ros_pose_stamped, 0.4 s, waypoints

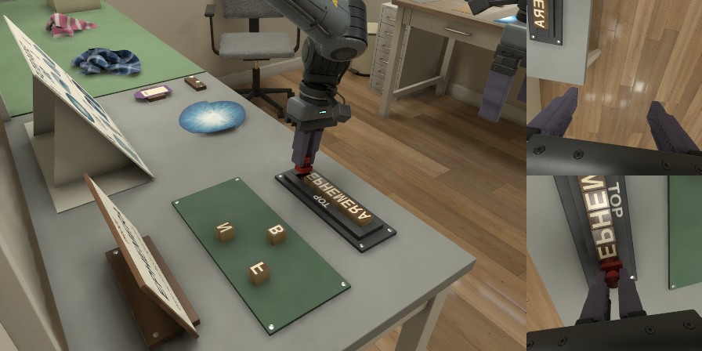R 207 -232 856, 1 -17 -98, 0 -98 17, 16. L 462 -37 1025, 0 0 -100, 0 100 0, 94. Camera 738 -671 1305, -68 44 -58, 55 84 0
right_pose: {position: {x: 0.2074, y: -0.2323, z: 0.8564}, orientation: {x: 0.996, y: 0.002, z: 0.002, w: 0.087}}
right_gripper: {position: 0.0160}
left_pose: {position: {x: 0.4619, y: -0.0372, z: 1.0255}, orientation: {x: 0.000, y: 1.000, z: 0.000, w: 0.000}}
left_gripper: {position: 0.0940}

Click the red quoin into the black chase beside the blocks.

right_pose: {position: {x: 0.2116, y: -0.2327, z: 0.8489}, orientation: {x: 0.996, y: 0.001, z: 0.002, w: 0.087}}
right_gripper: {position: 0.0000}
left_pose: {position: {x: 0.4618, y: -0.0375, z: 1.0255}, orientation: {x: 0.000, y: 1.000, z: 0.000, w: 0.000}}
